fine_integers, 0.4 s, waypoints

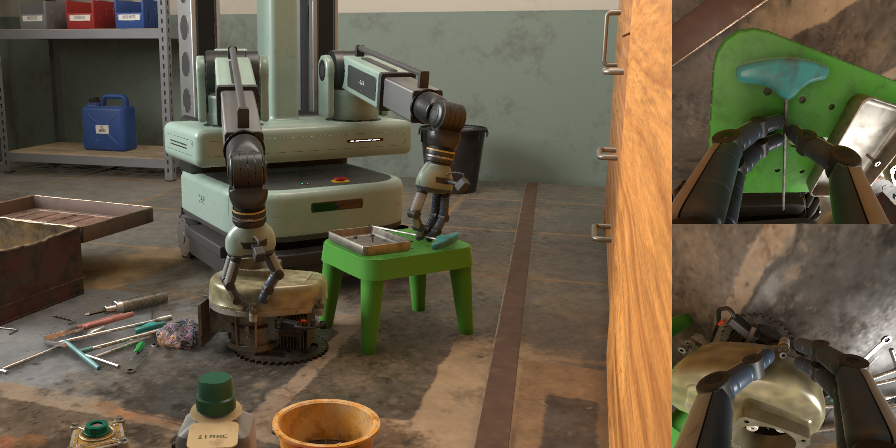R 642 -364 139, -15 8 -98, -12 -99 -6, 21, tips 0 -19 146, 12 19 147, -12 19 147. L 596 38 208, -2 -20 -98, 24 -95 19, 0, tips 0 10 145, 12 -7 146, -12 -7 146. Camera 1989 -900 585, -87 45 -21, 46 89 0
64189,-36380,13876,-30526,1795,2425,2114,0,-1945,14569,1151,1900,14701,-1151,1858,14660,59603,3827,20774,29217,3580,-640,25,0,1023,14487,1151,-738,14593,-1152,-685,14631

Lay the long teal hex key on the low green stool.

64008,-36302,12880,-30524,1794,2425,2118,0,-1996,14533,1151,1943,14665,-1152,1906,14670,59617,3814,21017,29217,3577,-637,2185,0,2102,14502,1152,-1987,14585,-1151,-1839,14654
